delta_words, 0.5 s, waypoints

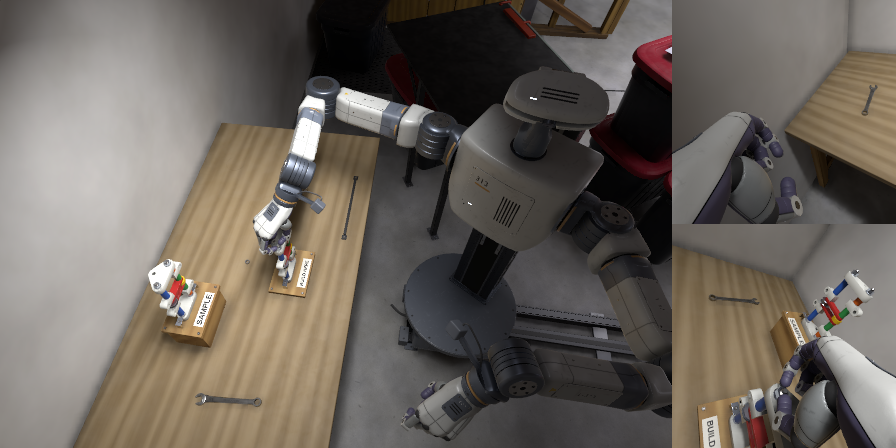R -191 961 576, 1 100 -10, -77 -6 -64, 1, tips 15 35 106, 21 58 108, 6 44 74, -10 41 67, -21 41 60. L 118 879 174, -28 93 23, 71 4 71, 14, tips 17 -26 107, 17 -68 108, 6 -43 74, -10 -40 66, -22 -39 60. Base. Camera 1157, -3 83 56, 100 4 0

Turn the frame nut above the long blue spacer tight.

R down 1 open 6t504496499i498505499r500500499l500500500 L right 0t500500500i500500500m500500500r500500500l500500500 B500500500
